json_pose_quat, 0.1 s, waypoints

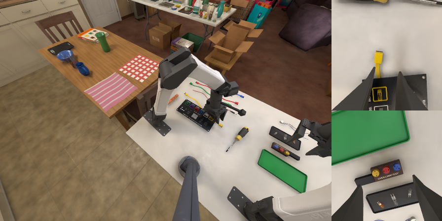R 397 -295 917, -4 2 -100, 1 100 2, 75. L 309 24 856, -5 -34 -94, -98 17 -1, 34. Camera -112 48 1430, 37 37 -85, 70 -71 0
{"right": {"position": [0.397, -0.295, 0.917], "rotation": [0.019, -0.006, -1.000, -0.009], "gripper": 0.075}, "left": {"position": [0.309, 0.024, 0.856], "rotation": [0.128, 0.632, -0.755, 0.116], "gripper": 0.034}}

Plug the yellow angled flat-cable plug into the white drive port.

{"left": {"rotation": [0.128, 0.632, -0.756, 0.116], "gripper": 0.030}}
